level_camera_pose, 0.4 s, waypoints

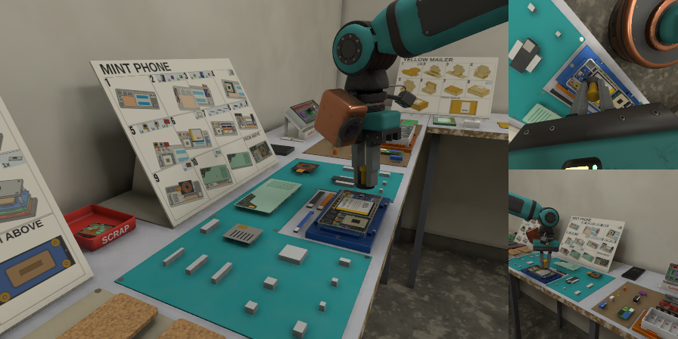R 203 213 600, 9 99 -6, 51 -10 -85, 18. Camera 275, 0 31 95, 100 0 0
R551553400509599494551490415018

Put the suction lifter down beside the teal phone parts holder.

R560557418500600500505500400009
